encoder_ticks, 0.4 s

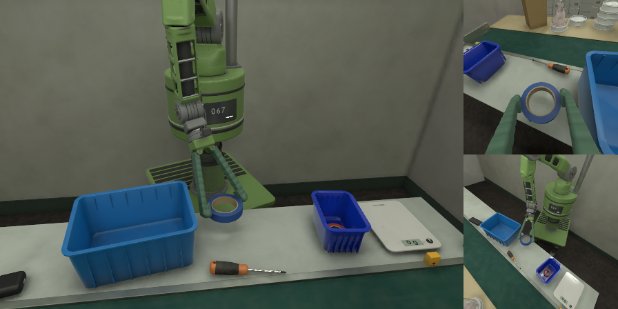R joints 33 60 130 145 46 -8, 568 -166 831, 62 9 -78, 14 -99 0, 111. Torso joints 105. Camera 1222 -483 1407, -78 40 -48, 46 89 1
2422,2727,3523,3701,2575,1954,111,105

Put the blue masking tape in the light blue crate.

2430,2705,3530,3685,2562,1965,99,105
